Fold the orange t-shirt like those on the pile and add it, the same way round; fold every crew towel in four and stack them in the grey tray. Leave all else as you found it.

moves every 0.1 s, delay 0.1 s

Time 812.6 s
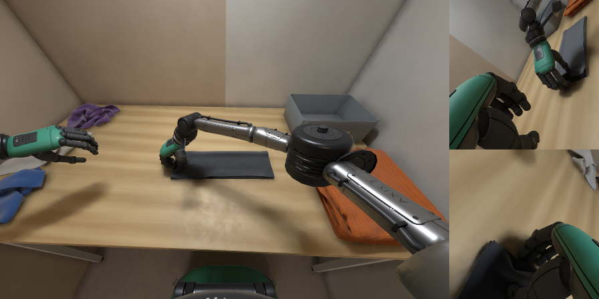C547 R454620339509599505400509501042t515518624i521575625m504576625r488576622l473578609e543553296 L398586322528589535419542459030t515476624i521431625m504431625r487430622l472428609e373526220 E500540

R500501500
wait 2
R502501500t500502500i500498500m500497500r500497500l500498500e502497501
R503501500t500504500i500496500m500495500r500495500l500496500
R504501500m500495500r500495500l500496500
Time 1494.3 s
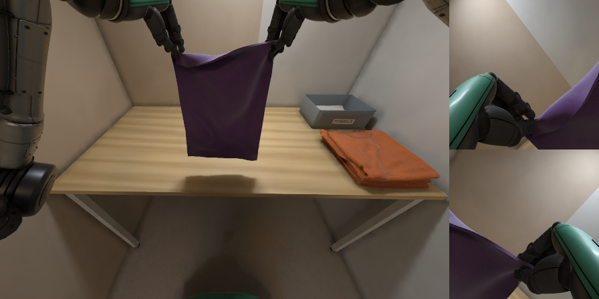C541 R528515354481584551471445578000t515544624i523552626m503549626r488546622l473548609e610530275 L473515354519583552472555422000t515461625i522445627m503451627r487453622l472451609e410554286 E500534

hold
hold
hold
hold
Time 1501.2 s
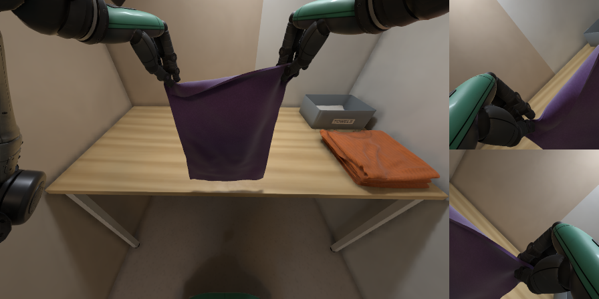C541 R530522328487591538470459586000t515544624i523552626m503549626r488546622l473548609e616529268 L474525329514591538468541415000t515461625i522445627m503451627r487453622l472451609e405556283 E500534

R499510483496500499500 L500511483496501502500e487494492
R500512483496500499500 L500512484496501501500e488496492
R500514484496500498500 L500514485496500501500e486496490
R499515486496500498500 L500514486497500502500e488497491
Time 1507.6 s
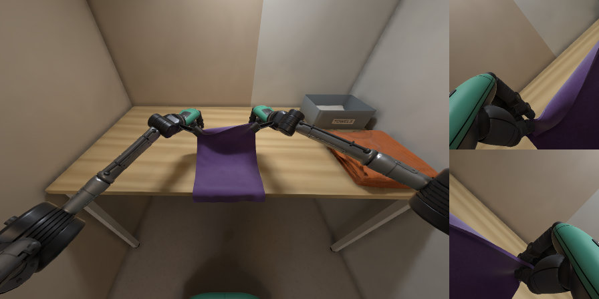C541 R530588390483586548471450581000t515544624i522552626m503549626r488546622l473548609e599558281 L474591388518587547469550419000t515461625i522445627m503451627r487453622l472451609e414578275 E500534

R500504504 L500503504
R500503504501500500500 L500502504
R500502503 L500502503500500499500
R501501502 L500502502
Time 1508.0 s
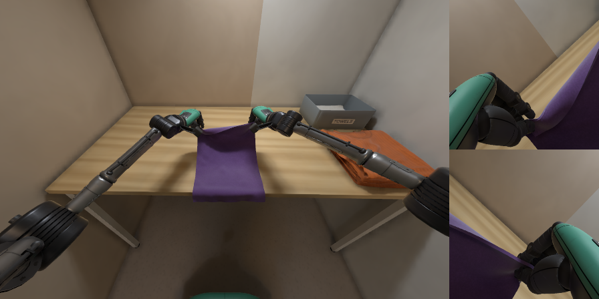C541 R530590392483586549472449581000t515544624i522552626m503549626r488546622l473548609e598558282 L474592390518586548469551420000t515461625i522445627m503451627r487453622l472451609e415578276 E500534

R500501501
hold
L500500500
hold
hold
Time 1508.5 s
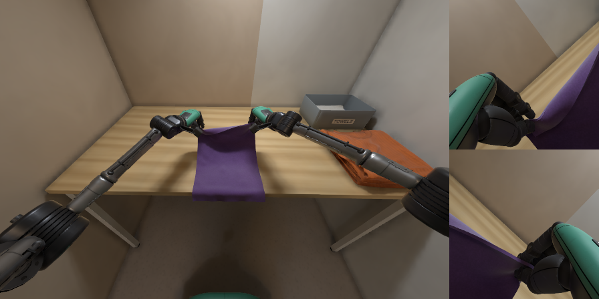C541 R530590392483586549472449581000t515544624i522552626m503549626r488546622l473548609e598558282 L474593391518586548470551420000t515461625i522445627m503451627r487453622l472451609e415578276 E500534

hold
R500501502 L500500502501500500500
R500502504501500501500 L500501504
R500503507 L500502506501500500500
R501503508 L500502507
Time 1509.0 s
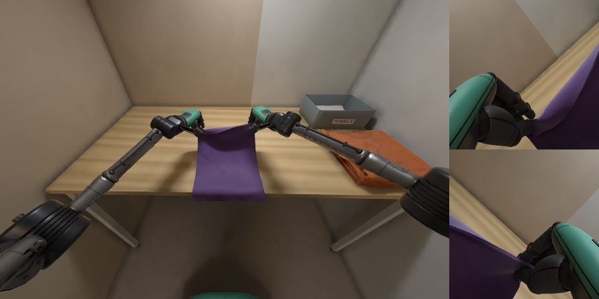C541 R530591394483585549472448581000t515544624i522552626m503549626r488546622l473548609e597559282 L474594392518585549470552420000t515461625i522445627m503451627r487453622l472451609e416578277 E500534

R501503507501500500500 L500502506501500500500
R500502505 L500501505
L500501503
hold
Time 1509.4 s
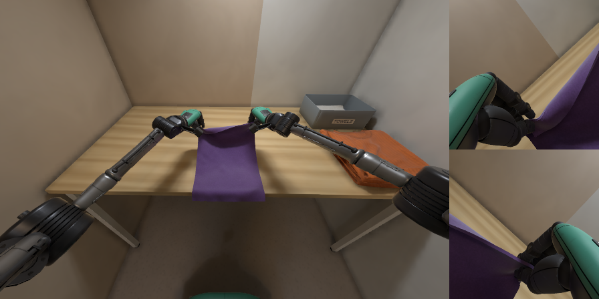C541 R531592396482585550472447580000t515544624i522552626m503549626r488546622l473548609e595559283 L474594394518585549470553421000t515461625i522445627m503451627r487453622l472451609e417578278 E500534

R500499499 L500499498
R500498497 L500498497
R500496493499500500500 L500496494499500500500
R500494490 L500494492
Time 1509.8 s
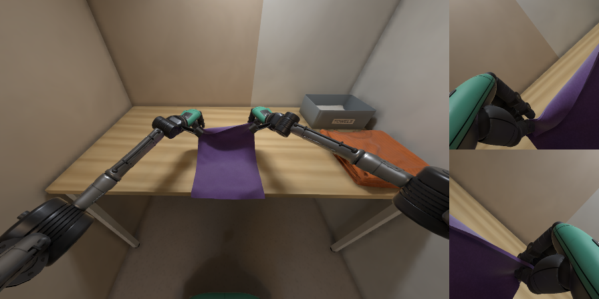C541 R530592396482585550472447580000t515544624i522552626m503549626r488546622l473548609e595559283 L474594394518585549470553421000t515461625i522445627m503451627r487453622l472451609e417578278 E500534

R500494486498500499500 L500494489498500501500
R500495482498500499500 L500496486498500501500
R499498478 L500498482e489502491
R500502475499500500500 L499501478e487504488
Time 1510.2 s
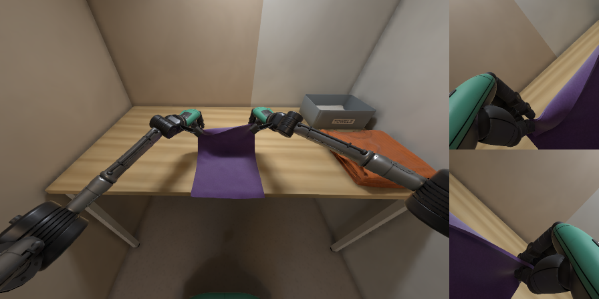C541 R530590389483586548472449581000t515544624i522552626m503549626r488546622l473548609e599559281 L474592389518586547469551419000t515461625i522445627m503451627r487453622l472451609e415578276 E500534

R500504472 L500503476
R500506471 L500506476
R500508472 L500507476
R500509473e513503485 L499507477
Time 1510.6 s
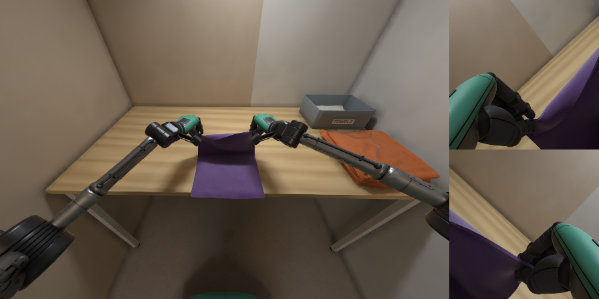C541 R530592378483586547472450582000t515544624i522552626m503549626r488546622l473548609e605561275 L474594379518586547469551419000t515461625i522445627m503451627r487453622l472451609e410581270 E500534

R500511473e512503485 L499509477
R500513473501500500500e511505484 L499510478500500500500
R500515474 L499511478
R501516474 L499512478501500500500
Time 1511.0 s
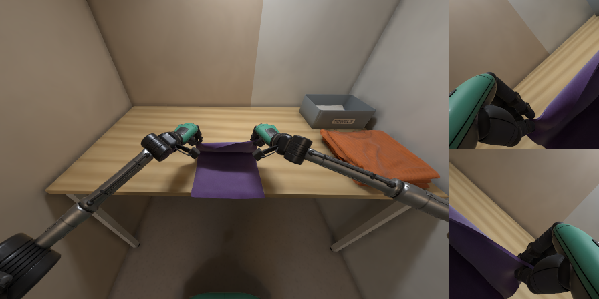C541 R531597367483586548472449581000t515544624i522552626m503549626r488546622l473548609e609563269 L474598370518586548469551419000t515461625i522445627m503451627r487453622l472451609e406584263 E500534

R500516474 L499513478
R500515474501500500500 L499513479
R500515474 L499511479501500499500
R500515474 L499511478
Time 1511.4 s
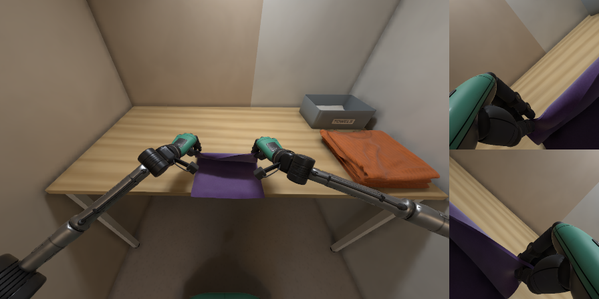C541 R531603356483585549472448581000t515544624i522552626m503549626r488546622l473548609e613566262 L474603361518586549470552420000t515461625i522445627m503451627r487453622l472451609e404587255 E500534

R500515475501499501500 L500511477
R500514475 L500511478
R500514475 L499511478501500500500
R500513476501500500500 L499510479
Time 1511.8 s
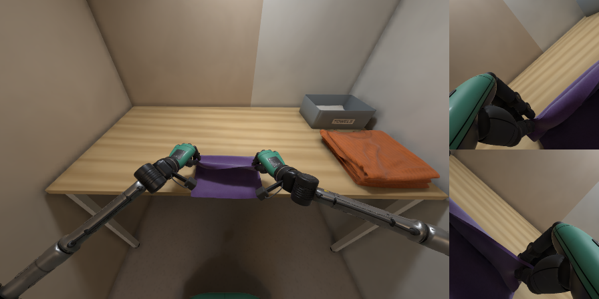C541 R531609346482585550472447580000t515544624i522552626m503549626r488546622l473548609e615568255 L473607352519585549470553420000t515461625i522445627m503451627r487453622l472451609e401590246 E500534

R500512478 L499508481501500500500
R501510481e504500490 L500506484
R501508485e503498493 L500505487501500500500
R500506489501500500500e502499495 L499504490
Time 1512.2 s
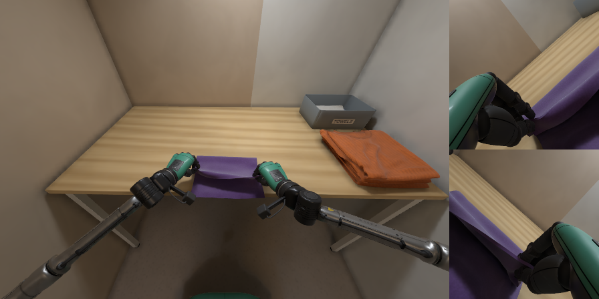C541 R531614337482584551472446579000t515544624i522552626m503549626r488546622l473548609e617569249 L473610344519584551470554421000t515461625i522445627m503451627r487453622l472451609e400591239 E500534

R500504492 L500502493
R500504495 L500501495
R501501498
hold
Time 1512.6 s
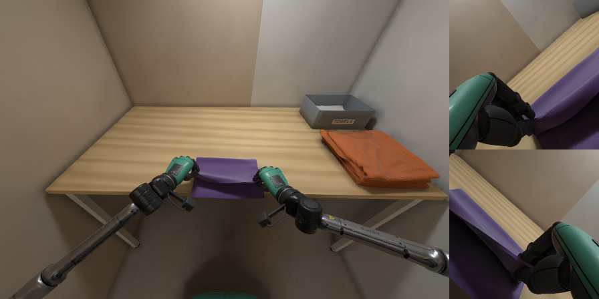C541 R531616335482584552472445579000t515544624i522552626m503549626r488546622l473548609e618569247 L473611342519584551471555422000t515461625i522445627m503451627r487453622l472451609e400592235 E500534

hold
hold
R500501498 L499501498
R500502496 L499501497
R501504494 L500500494e496497497
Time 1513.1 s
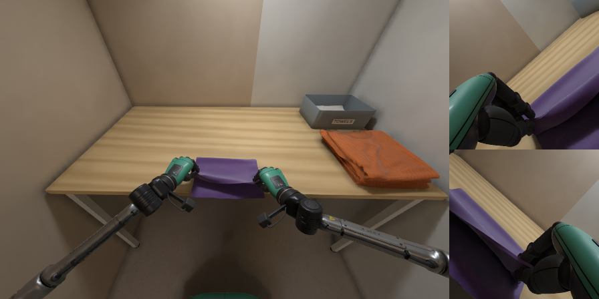C541 R531616334482584552472445579000t515544624i522552626m503549626r488546622l473548609e618569247 L473611341519584551471554421000t515461625i522445627m503451627r487453622l472451609e400592235 E500534

R501505493501500501500 L500499493
R501506492 L499500492
R501506492 L499501492
R501505493 L499501494
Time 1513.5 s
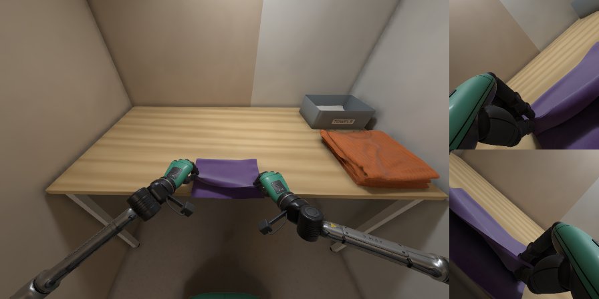C541 R531618332481583552472445578000t515544624i522552626m503549626r488546622l473548609e618570245 L473612339519584551471554421000t515461625i522445627m503451627r487453622l472451609e399591233 E500534

R500503495501500500500 L499500496
hold
hold
R501500500
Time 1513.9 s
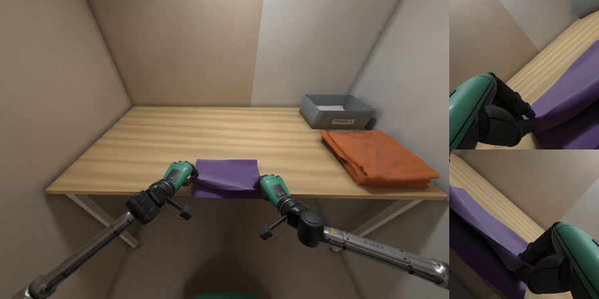C541 R531619330481583553473444578000t515544624i522552626m503549626r488546622l473548609e619570244 L473612337519584551471554421000t515461625i522445627m503451627r487453622l472451609e398591231 E500534

hold
Lt507456474m502514491
L500499500t504469484i498519491m502506494r499494501l499494501
L500498499t501496496i499499498m500490498r500486501l498485501
L500498498t500516500i500485499m500483499r500478500l499478501
L499498497499499500500t501519501i502482500m500480500l501484500
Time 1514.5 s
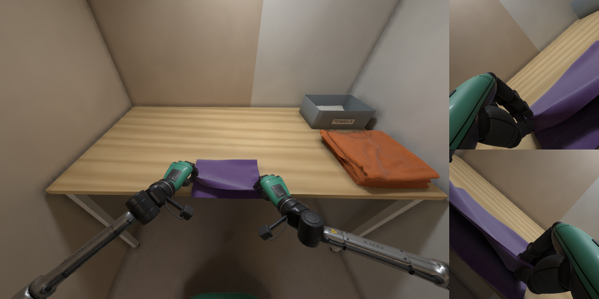C541 R531619330481583553473444578000t515544624i522552626m503549626r488546622l473548609e619570244 L473612337519584551471554421001t515460623i520442626m504444625r487444623l471441610e398591231 E500534

L499497496498499501500t500520501i501485499m500485500r500489499l501492499
L500497495498499501500t500508500i501495499m500494500r500495499l501495499
L500496495498499501500t500501500i500501499
L499496494498498500500m500501500
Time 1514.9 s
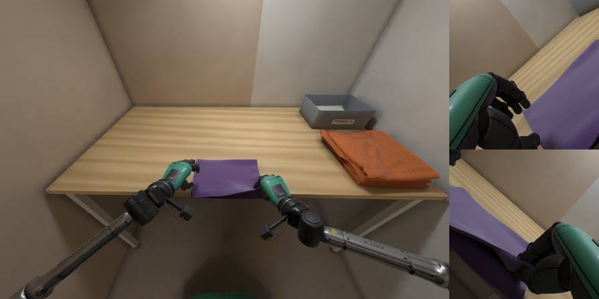C541 R531619330481583553473444578000t515544624i522552626m503549626r488546622l473548609e619570244 L473611335517585549471552420037t515479624i521427625m504427625r487429621l472428610e398591231 E500534

L499495495m500501500
L500496495499499500500
L499496495498499501500
L499496494498498501500
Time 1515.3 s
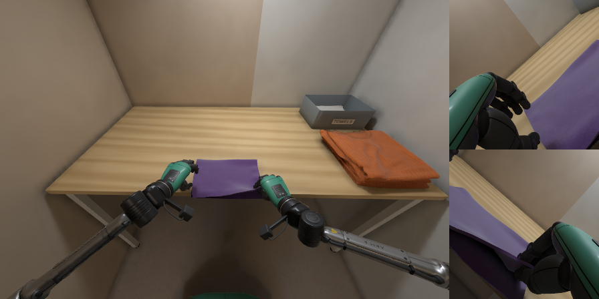C541 R531619330481583553472444578000t515544624i522552626m503549626r488546622l473548609e619570244 L472609333516586548473551418034t515478624i521429625m504429625r487428621l472426609e397590230 E500534

L499497494498498501500
L500498495
L500499496498499500500
L499499498498499500500
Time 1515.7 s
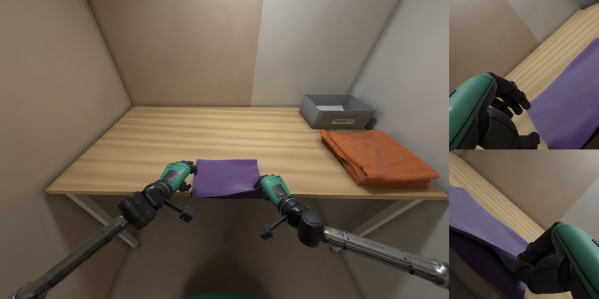C541 R531619330481583553473444578000t515544624i522552626m503549626r488546622l473548609e619570244 L472608331514587546474548417034t515478624i521429625m504429625r487428621l472426609e397590230 E500534

L499500499
hold
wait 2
R499498502500501500500t505536479i496476488m502489494r499503500l499503500 L501498501500500501500t500502500i500498500m500498500r500498500l500498500
R499497503500502500500t502514492i498493496m501503498r500508500l497511501 L501497502500502501500
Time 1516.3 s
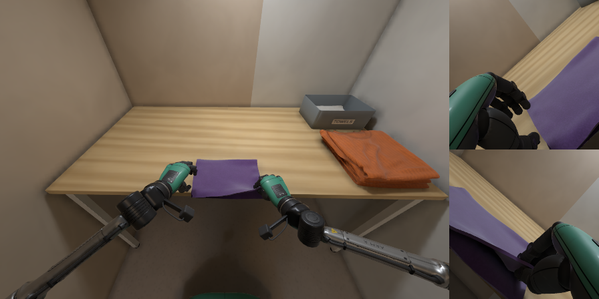C541 R531619330481583553473444578000t515544624i522552626m503549626r488546622l473548609e619570244 L472608330514588545474547416034t515478624i521429625m504429625r487428621l472426609e397590230 E500534

R499496501501503500500t500487500i499513499m501518499r499523501l498520501 L503494505499504501500
R499497498502504501500t500476501i499520500m500522500r499524500l500520500 L503491507498507502500
R500498496503504501500t499471501i498520498m501522500r500517500 L506488510497509503500
R501500495504503501500t500482501i498515498m500516500r501508499l501509499 L508486512497512503500
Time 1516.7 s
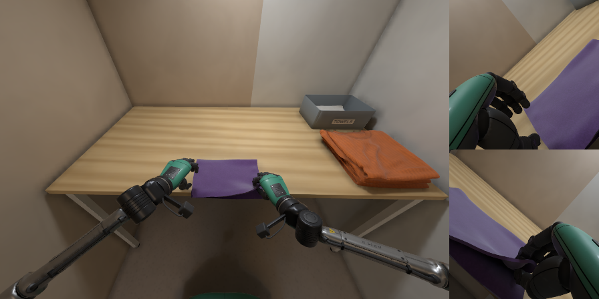C541 R531618330483582554475443578003t515541622i522560626m504558624r487561622l470563610e618572244 L473607331514589544471546416037t515479624i521427625m504427625r487426621l472424609e396588234 E500534

R501500493506503501500t500495500i498509498m500511499l501505500 L512485515496514504500
R500499492507503502500t500501500 L514485517495516505500
R500499491507504502500i499500499m501503500l501501500 L517487518495517505500
R500500490507504502500t500502500i499497500m501500501 L519489518495517504500
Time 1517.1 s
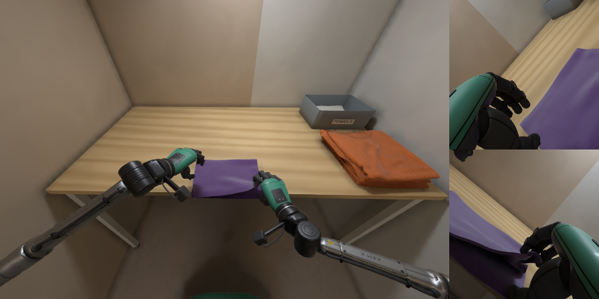C541 R531618328484577561481437575046t515519624i521580624m504579624r488574621l472575610e617574241 L477601337516592535451538422038t515480624i521427625m504427625r487426621l472424609e394582248 E500534

R500502489508503502500i499495501m501498502 L522493519495516505500
R500503489509503502500i499495501m501498502 L525496520496515506500
R500505491509503501500i500494500m500498501 L529500520497515506500
R499507493508504501500i500495500m500498501 L533501521497514506500
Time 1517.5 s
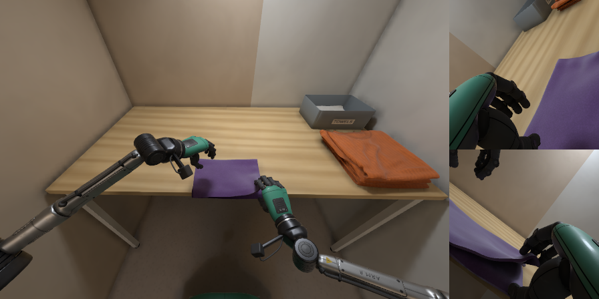C541 R531618324485569570486428568042t515520624i520578625m504577625r488574621l473575609e616577238 L486598345515596525431529433038t515480624i521427625m504427625r487426621l472424609e400578263 E500534

R499510496507504501500i500495500 L536503522497514507500
R499512498507504501500m501499500 L539503522497514507500
R499513501506503501500i500496500 L540505520497513507500
R499511503505503501500 L541505518497513507500
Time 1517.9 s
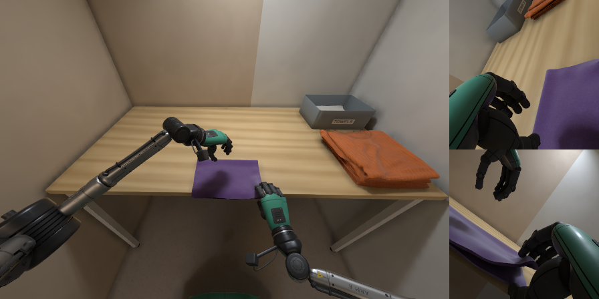C541 R531620322488562577490422561038t515520624i521574625m504574626r488574621l473576609e612582236 L498600352511598518418519446038t515480624i521427625m504427625r487426621l472424609e415576278 E500534

R499508506503503500500 L540506516498513507500
R499506509501503500500 L538508514498513507500
R499503511500504500500i499499500 L535512511499512506500
R499501511m500501500 L532516509499511506500
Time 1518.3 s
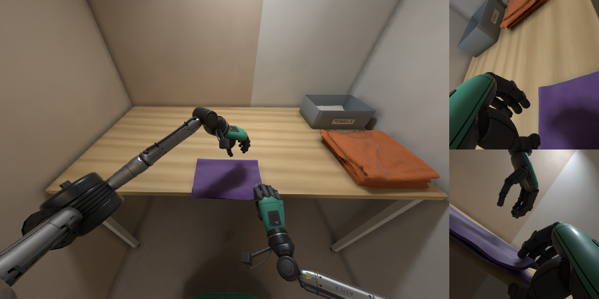C541 R531625325491557582494418557037t515521624i521572625m505573625r488574621l473576609e608587236 L516602360503599512407507464038t515480624i521427625m504427625r487426621l472424609e434570289 E500534

R500500509500502500500 L528519507499509505500
R500499507i499500500e499501506 L525518505499508504500
Rm500501501 L520517503500507503500e530488503
R500499501 L516514502500505502500e523487502
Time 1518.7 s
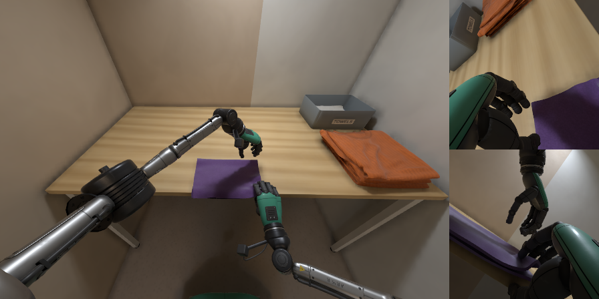C541 R531625329494557582496418557037t515521624i521572625m504573625r488574621l473576609e606588238 L528609364497600510403499478038t515480624i521427625m504427625r487426621l472424609e451564292 E500534

L510508502501503501500e516489503
L506505501500502501500e511493501
L502502501e505496500
Rm500501500
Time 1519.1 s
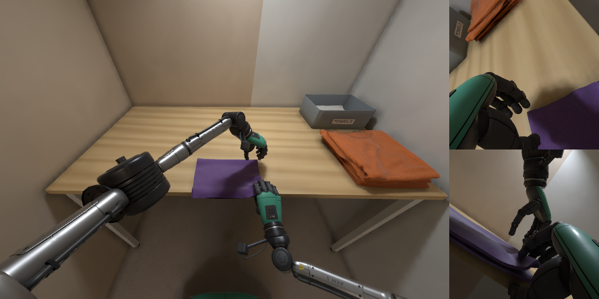C541 R531625329494557582496418557037t515521624i521573626m504573626r488574621l473576609e606588239 L532614364495599510401497483038t515480624i521427625m504427625r487426621l472424609e459560293 E500534

Ri500500499
hold
Rt500502500i500496500m500497500r500497500l500498500
R500500499499500500500t500504500m500494499r500495500l500496500
R500500497498500500500l500496500
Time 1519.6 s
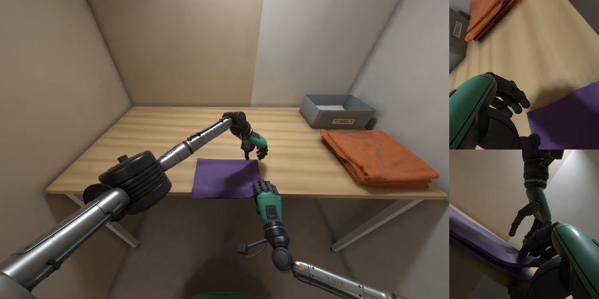C541 R531625329494557582496418557037t515521624i521572625m504573626r488574621l473575609e606588238 L533614364495599510401497484038t515480624i521427625m504427625r487426621l472424609e460559293 E500534

R500500497497500500500t500504500i500495500m500494500r500495500l500496500
R500501497t500503500i500495500r500495500l500495500
R500501497498500500500t500503500i500495500m500495500r500495500l500495500
R500501497497500500500t500504500i500494500m500494500r500495500l500495500
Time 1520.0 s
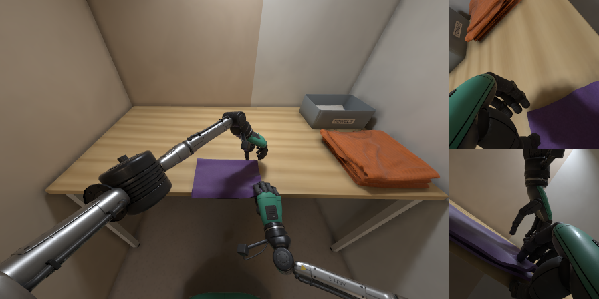C541 R531625328494559580496420559027t515525624i521567625m504568626r488568621l472571609e607588238 L533614364495599510401497484038t515480624i521427625m504427625r487426621l472424609e460559293 E500534

Ri500494500m501494500r500495500l500495500
R500501499t500504500i500494499m501494499r500495500l500494500
R500501498t499504500i500493499m501493499r500495500l500494500
R499501498t499504500i500493499m500493499r500495500l500494500
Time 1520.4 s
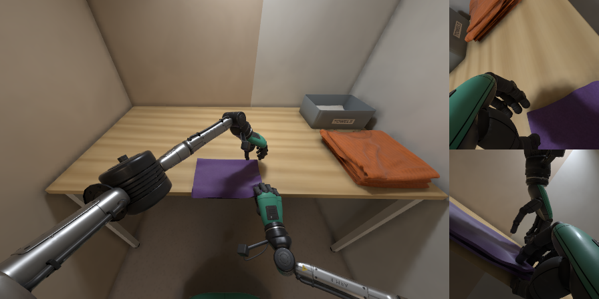C541 R531625327494561579496421561018t516529624i521562626m504563626r488561622l472563610e607587238 L533614364495599510401497484038t515480624i521427625m504427625r487426621l472424609e460559293 E500534

R499500498499500499500t500504500m500493499r500495500l500494500
R500499498498500499500t500504500i500493499m500493499r500495500l500494500
R500499497497500500500t500504500i500493499m500492499r500495500l500494500
R500499497497500500500t500505500i500493499m500498499r500495500l501494500
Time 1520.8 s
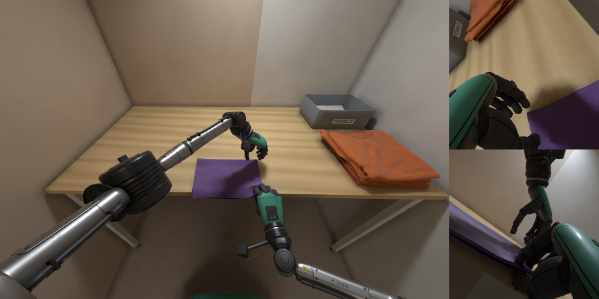C541 R531624326494562578495422562009t515534624i521558626m504559626r488555622l472555610e608587237 L533614364495599510401497484038t515480624i521427625m504427625r487426621l472424609e460559293 E500534

Rt500505500i499493499r500495500
Rt500506500i499492499r500495500
R500501499t500507500i499497499
Rt500509499
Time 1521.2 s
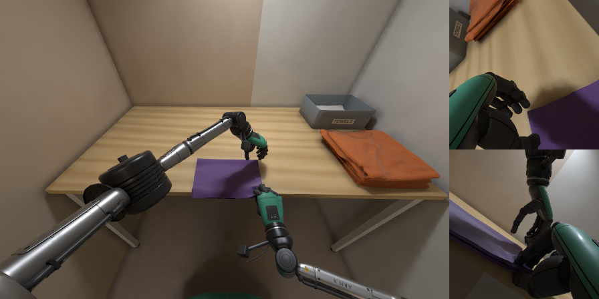C541 R531624326494564577495423564005t515536625i522555627m503558626r487549622l473549610e608586237 L533614364495599510401497484038t515480624i521427625m504427625r487426621l472424609e460559293 E500534

Rt501514496i499490497m501495498
Rt503530487i498480492m501490496
Rt506543476i497472487m501486494
Rt506546472i496470485m501485493
Rt506545472
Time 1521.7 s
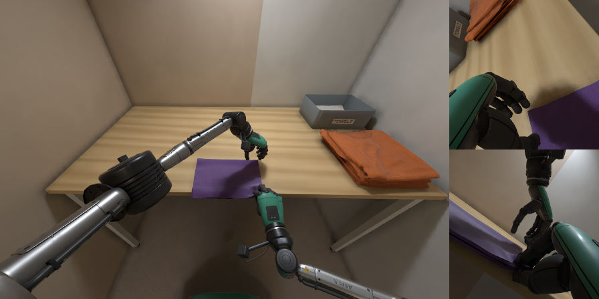C541 R531624325494564577495423564000t515540625i522554627m504556626r487547622l473549610e608586237 L533614364495599510401497484038t515480624i521427625m504427625r487426621l472424609e460559293 E500534

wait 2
L501501500
L503502499
L505505498e502498500
L506507497e502498500
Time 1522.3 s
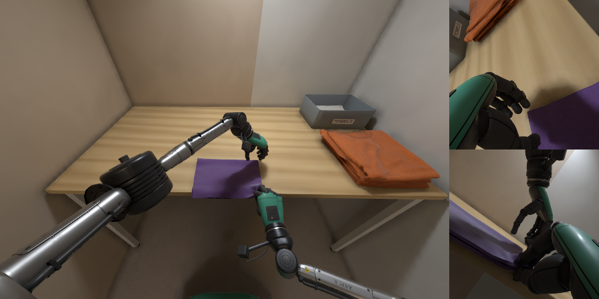C541 R531624325494564577495423564000t516540625i522554627m504556626r487547622l473549610e608586237 L533614364495599510401497484038t515480624i521427625m504427625r487426621l472424609e460559293 E500534

L505508498e503499500
L504508498e503500499
L503509499e503499498
L501509499
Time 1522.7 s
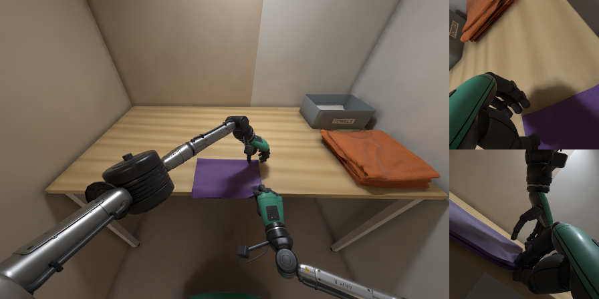C541 R531624325494564577495423564000t516540625i522554627m504556626r487547622l473549610e608586237 L535618363495599510401497483038t515480624i521427625m504427625r487426621l472424609e461559293 E500534

L500510500
L500510500
L500508500e501499500
L500504500e499498501
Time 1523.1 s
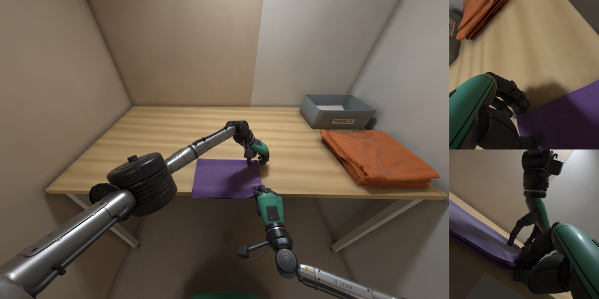C541 R531624325494564577495423564000t516540625i522554627m504556626r487547622l473549610e608586237 L536622363495599509401497484038t515480624i521427625m504427625r487426621l472424609e463559292 E500534

L499502501e499499500
Le500500499
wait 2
L499501500t500497500i500502500m500503500r500502500l500502500
L498501499500500501500t500495500i500504500m500505500r500504500l500505500
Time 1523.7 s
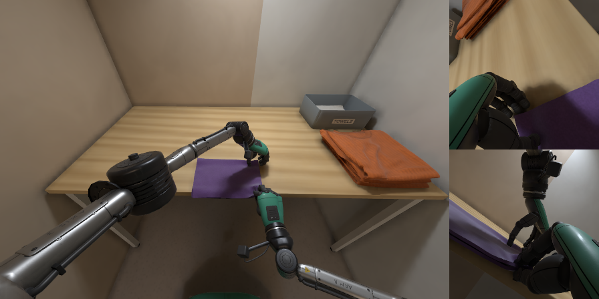C541 R531624325494564577495423564000t516540625i522554627m504556626r487547622l473549610e608586237 L535622363495599510401497484038t515480624i521427625m504427625r487426621l472424609e463558293 E500534

L497501499500500502500t500495500m500505500r500504500e496496502
L497501500500500502500t500495500i500504500m500505500r500504500l500505500e498495502
L497501500500499503500t501495500i500504500m500505500r500504500l500505500e501496501
L497501500499499503500t500496500i500504500m500505500r500504500l500505500e503497500
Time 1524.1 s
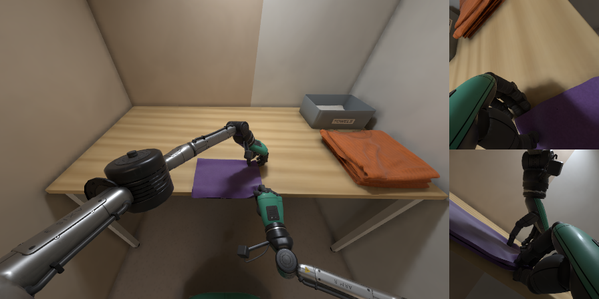C541 R531624325494564577495423564000t516540625i522554627m504556626r487547622l473549610e608586237 L535622363493599510402495484030t515476624i521430625m504431625r487430621l472429609e462557293 E500534

L497501500499500504500t500496500i500504500m500506500r500504500l500506500
L497501500499500504500t500495500i500504500m500506500r500504500l500506500
L497501500499500505500i500504500m500506500r500504500l500506500
L498501500499499505500t500496500i500505500m500506499r500504500l500506500
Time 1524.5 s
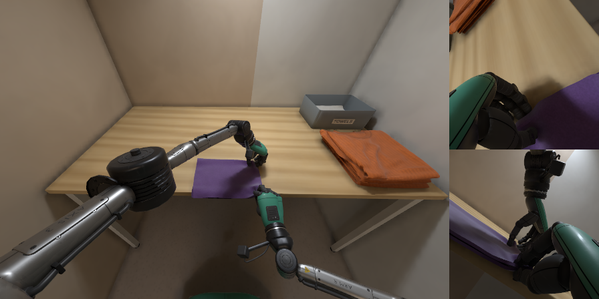C541 R531624325494564577495423564000t516540625i522554627m504556626r487547622l473549610e608586237 L533623363488599509402490483019t515471624i521435625m504438626r487435621l472435609e464556293 E500534

L498501499499499505500t500495500i500505500m500506499r500504500l500506500
L497501500500499505500i500505500m500507499r500504500l501506500
L497501500500500504500t500494500i500506500r500505500l501506500
L498501500499500503500t500498500i500506500m500508499r500505500l500506500
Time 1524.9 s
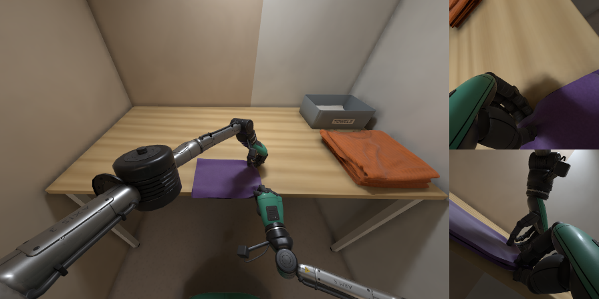C541 R531624325494564577495423564000t516540625i522554627m504556626r487547622l473549610e608586237 L532622362481598507403482482011t515467625i521439626m504442627r487441621l472444610e468554293 E500534

Li500507499m500509498r500505500l500505500
Lt500498499i500509499m500509498r500505500
Li500508499m500504498r500505500
Li500509498m501503498r500505500
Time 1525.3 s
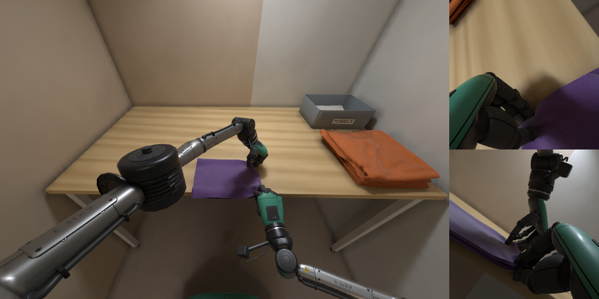C541 R531624325494564577495423564000t516540625i522554627m504556626r487547622l473549610e608586237 L532622362478597507404479482009t515470626i521444627m503447628r487447621l472450610e470554292 E500534

Lt501484496i499507497m501507497r500505500
Lt503467488i498515493m501511495
Lt505454477i498523488m501515492
Lt507453474i499526486m502516490
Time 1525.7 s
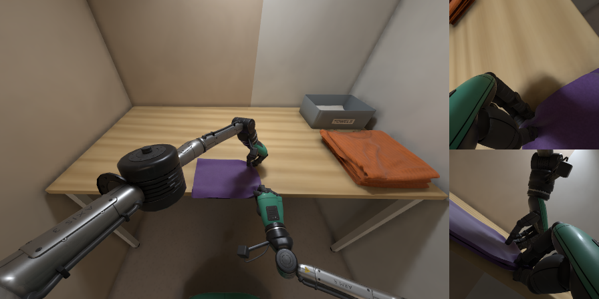C541 R531624325494564577495423564000t516540625i522554627m504556626r487547622l473549610e608586237 L532622362478597507404479482007t515470625i521447626m504448627r487452622l473451610e470554292 E500534

Lt507456475i500527486
hold
Li498528486m502517491
hold
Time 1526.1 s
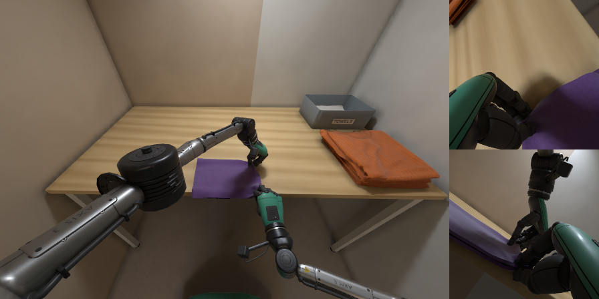C541 R531624325494564577495423564000t516540625i522554627m504556626r487547622l473549610e608586237 L532622362478597507404480482002t515463624i521445627m503447627r487453622l473451610e470553292 E500534

R500501501 Lm503518491
R500500501500500499500 Li497529486
R500499501500500498500 L498500500501500500500t506457475
R499497501500500497500 L498499500501499500500
R499495500501500496500 L497497500501499499500i497529485
R498494500502500495500 L497495500501499499500t506456475
